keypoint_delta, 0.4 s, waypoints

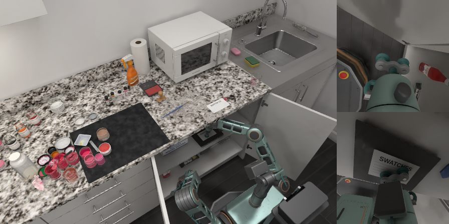R 224 1375 1072, -8 99 6, 36 -2 93, 40. L -24 1481 640, -32 94 -10, -46 -7 88, 40. Camera 1921, -4 72 69, 100 5 0

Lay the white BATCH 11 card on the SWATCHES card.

R558492420440485556455475548 L500500500
